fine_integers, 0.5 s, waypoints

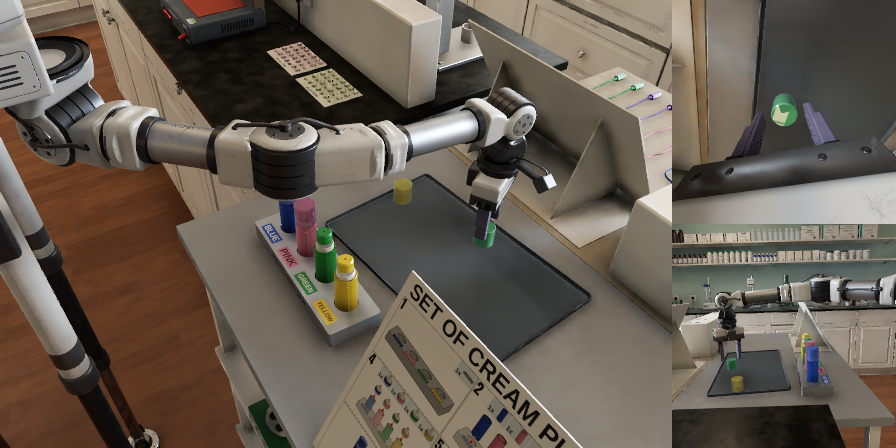R 839 -303 912, -1 0 -100, -86 -50 1, 54. Base. Camera 226 -892 1654, 34 66 -67, 87 -49 -3
83872,-30314,91244,27212,-15665,-124,5392,0,0,0

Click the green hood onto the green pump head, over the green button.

83838,-30280,88884,27218,-15663,-124,2492,4,-3,1
